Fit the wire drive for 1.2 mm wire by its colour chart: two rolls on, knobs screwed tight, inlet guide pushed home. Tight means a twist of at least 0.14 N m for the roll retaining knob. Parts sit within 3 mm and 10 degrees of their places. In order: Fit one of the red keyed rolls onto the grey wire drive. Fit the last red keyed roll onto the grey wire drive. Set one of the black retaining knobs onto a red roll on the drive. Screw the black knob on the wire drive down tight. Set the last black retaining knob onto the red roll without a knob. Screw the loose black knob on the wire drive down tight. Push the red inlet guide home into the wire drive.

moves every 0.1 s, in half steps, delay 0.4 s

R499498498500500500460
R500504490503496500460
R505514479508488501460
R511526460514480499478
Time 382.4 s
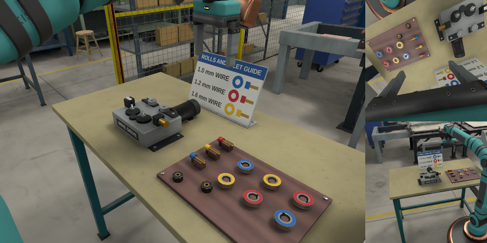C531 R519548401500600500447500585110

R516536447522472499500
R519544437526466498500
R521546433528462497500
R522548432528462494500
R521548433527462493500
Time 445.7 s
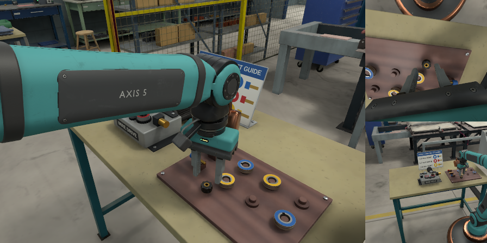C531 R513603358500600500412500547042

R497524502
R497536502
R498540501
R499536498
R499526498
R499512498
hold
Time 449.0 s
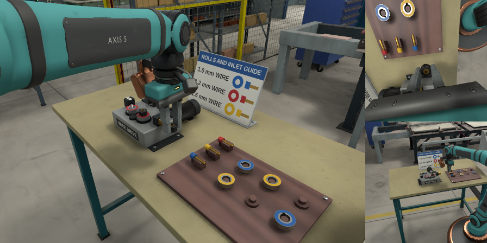C531 R490586388501600500441500419025

R447494570500412500500
R447496570501410502500
R444498570501410502500
R444500570500412500500
R444502570500412500500
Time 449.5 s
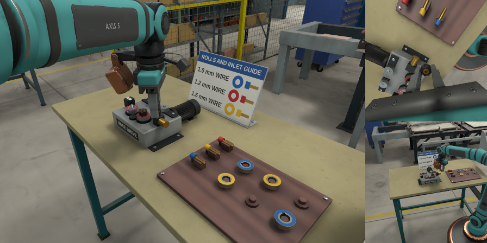C531 R480584402501600500496500400025

R447506570500412500500
R449508566501414502500
R452512564501418502500
R459512552500430500500
R468510538500446500500
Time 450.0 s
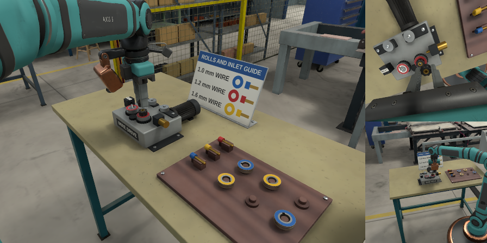C531 R467585419500600500563500423025

R480506524500466500500
R490502510
hold
hold
hold
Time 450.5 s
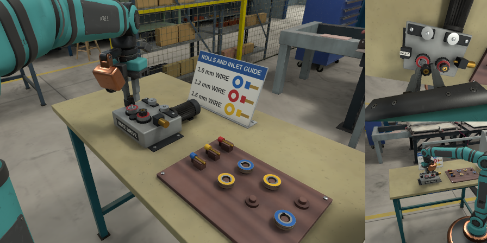C531 R458588431500600500594500465025

R500506497
R502514496
R502518496
R500516497
R500512497
R498512497
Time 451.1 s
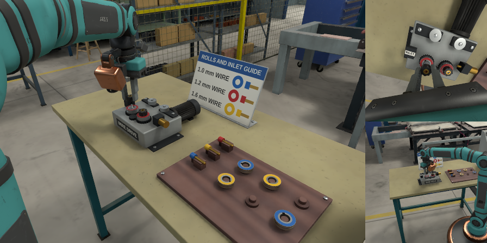C531 R458589432500600500595500469025

R499512496
R498510497500506500500
R500506497500546500500
R498500497500590500500
R500500497500626500500
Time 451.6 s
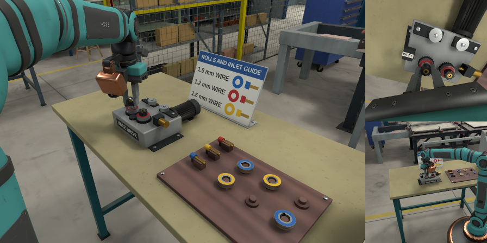C531 R458592432500600500595500469025

R500500497500638500500
R500500497501642502500
R500500497500644500500
R499500496500644500500
R499500496500644500500
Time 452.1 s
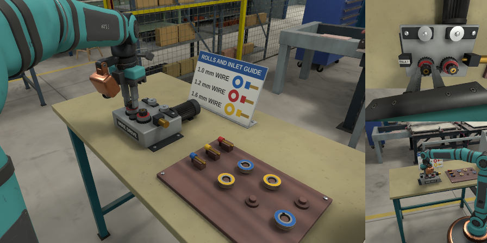C531 R458593432500600500568500427025

R499500496500644500500
R499500496500644500500
R499500496500644500500
R499500496500644500500
R499500496500644500500
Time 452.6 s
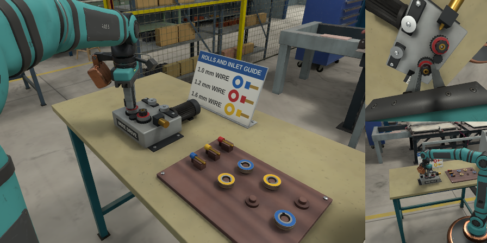C531 R458593432500600500471500404025

R499500496500644500500
R499500496500644500500
R499500496500644500500
R499500496500644500500
R499500496500644500500
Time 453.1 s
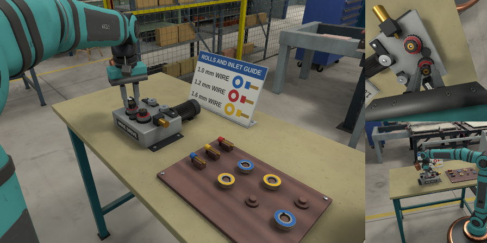C531 R458593432500600500403500477025

R499498496500644500500
R499498496500644500500
R498498497500644500500
R498498497500644500500
R498498497500644500500
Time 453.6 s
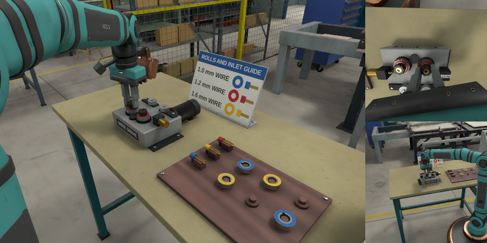C531 R458593432500600500424500565025

R498498497500644500500
R498498497500644500500
R498498497500644500500
R498498497500642500500
R499498498500634500500
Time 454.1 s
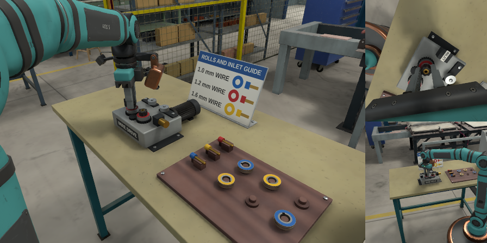C531 R458594432500600500518500598025

R499498498500596500500
R499498498500552500500
hold
hold
hold
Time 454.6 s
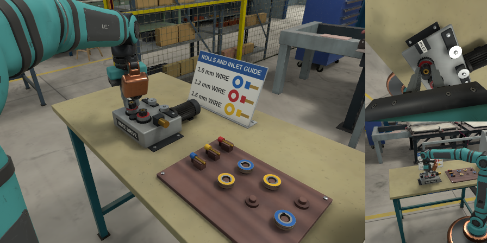C531 R458594432500600500596500526025

hold
R499498498500454500510
R499498498500406500508
R499498498500370500500
R500496497502360499500
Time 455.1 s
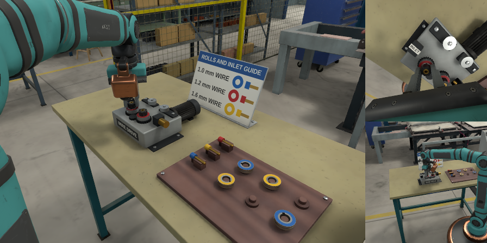C531 R458594432500600500599500512025

R500496497502358499500
R499498496500358500500
R498498497500358500500
R499498498500358500500
R499496498500358500500
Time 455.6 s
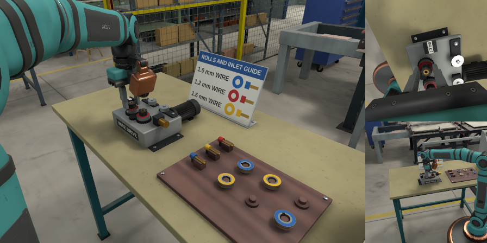C531 R458594432500600500566500575033

R500496497500356500500
R500498497500358500500
R500498497501358502500
R500498497501358502500
R500496497501358502500
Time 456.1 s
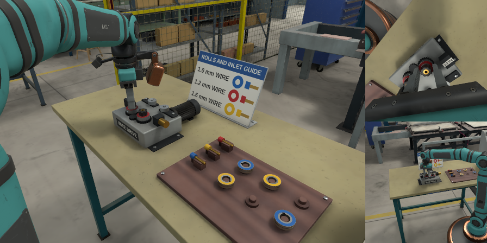C531 R458594432500600500469500595033

R499496498500356500500
R499496498502358499500
R499498498500358500500
R499498496500358500500
R499498496500358500500
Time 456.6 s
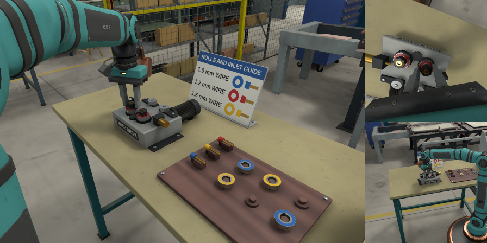C531 R458594432500600500402500521033

R500498497501358502500
R500496497500358500500
R500498497500358500500
R499498498500356500500
R499498498500356500500
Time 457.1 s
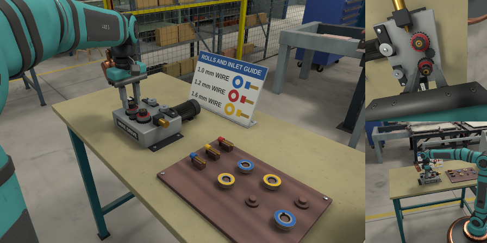C531 R458594432500600500441500419033

R499496498500358500500
R499496498500358500500
R500496497500358500500
R500498497499364498500
R500498497499404498500
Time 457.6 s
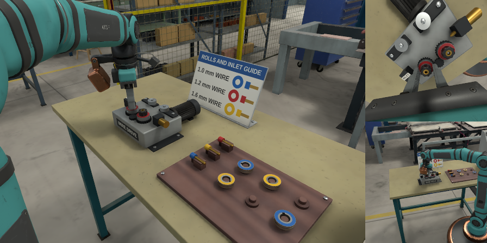C531 R458594432500600501531501405033

R498498497500448500500
R499498498500484500500
hold
hold
R499496498500546500467
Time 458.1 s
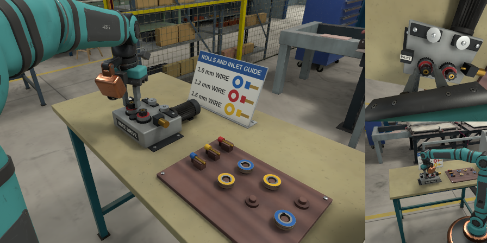C531 R458594432500600500594500466033

R499496496500594500500
R499496496500630500500
R499496496500640500500
R499496496500642500500
R498498497500644500500
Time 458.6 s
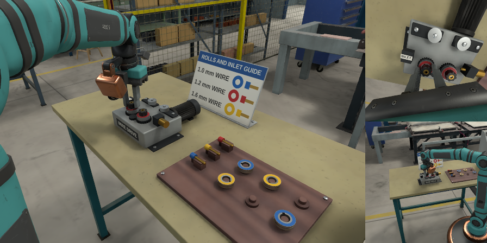C531 R458594432500600500591500458025

R499498498500644500500
R499498498500642500500
R499498498500642500500
R499496498500642500500
R499496498500642500500
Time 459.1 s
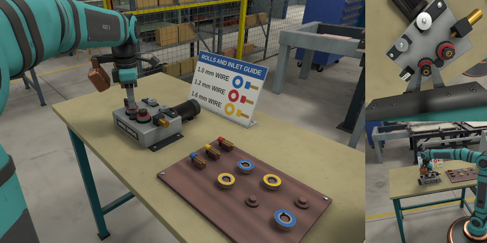C531 R458594432500600500512500401025

R499498498500642500500
R499498498500642500500
R499498498500644500500
R499498498500644500500
R499496498500644500500
